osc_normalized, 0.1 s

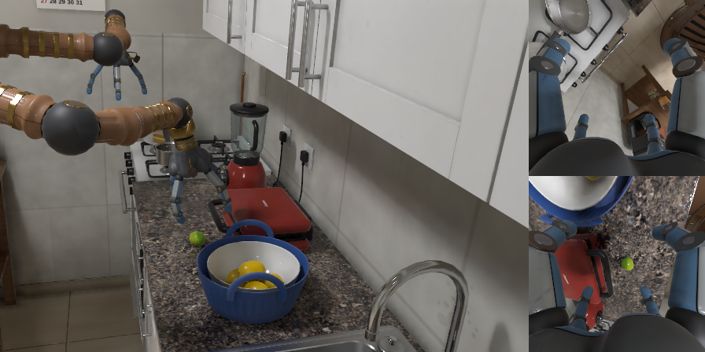R 780 -173 193, 25 -2 -97, -62 77 -17, 171, tips 0 -99 179, 90 0 179, 0 91 179, -91 0 179. L 578 667 344, 0 0 -100, 0 -100 0, 195, tips 0 110 179, 110 0 179, 0 -110 179, -110 0 179. Camera 512 -1567 831, 29 89 -36, 96 -29 7

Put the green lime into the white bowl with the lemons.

[-0.051, 0.120, -0.042, -0.009, -0.044, 0.023, -0.56, 0.000, 0.019, 0.000, -0.020, 0.000, 0.000, 0.000, -0.018, 0.000, 0.017, 0.000, 0.000, 0.000, 0.002, -0.001, 0.000, 0.000, 0.000, -1.00, 0.000, 0.000, 0.000, 0.000, 0.000, 0.000, 0.000, 0.000, 0.000, 0.000, 0.000, 0.000]
